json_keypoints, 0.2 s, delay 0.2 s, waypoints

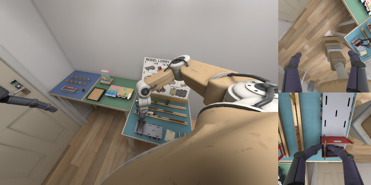R 305 -239 927, -3 4 -100, -66 75 5, 15, tips 0 -16 146, 0 16 146. L 376 162 1306, 0 0 -100, 0 -100 0, 126, tips 0 75 146, 0 -74 147. Base. Head -36 48. Camera 80 -47 1568, 54 -39 -75, -59 -81 0
{"right": {"points": [309.0, -243.8, 1047.1, 316.4, -252.6, 926.4, 293.5, -226.2, 928.1], "thumb": [0.0, -15.9, 146.0], "index": [0.0, 15.6, 146.2]}, "left": {"points": [376.5, 161.7, 1426.1, 376.3, 88.7, 1306.0, 376.3, 234.8, 1306.1], "thumb": [0.0, 74.6, 146.0], "index": [0.0, -74.0, 146.6]}, "base": [0.0, 0.0, 0.000], "head": [-0.627, 0.838]}

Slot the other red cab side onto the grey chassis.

{"right": {"points": [309.3, -244.2, 1066.4, 316.7, -252.8, 945.6, 294.0, -226.7, 947.4], "thumb": [0.0, -15.8, 146.4], "index": [0.0, 15.2, 146.4]}, "left": {"points": [376.2, 161.4, 1426.1, 376.2, 88.3, 1306.1, 376.2, 234.4, 1306.1]}, "head": [-0.626, 0.838]}
